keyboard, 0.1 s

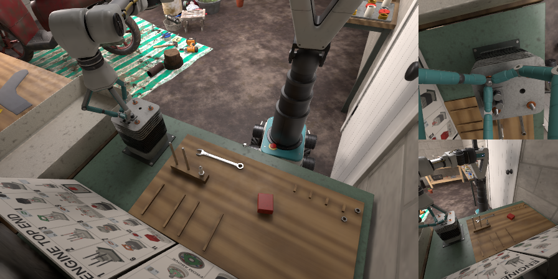R -314 514 508, 1 100 0, 95 0 33, 11, tips 0 -11 168, 11 6 168, -11 6 168. Base. Camera 662, -6 78 62, 100 7 0

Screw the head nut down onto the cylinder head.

> e11 x7 thumb 0 4 -2 index -5 -2 -3 middle 5 -3 -3
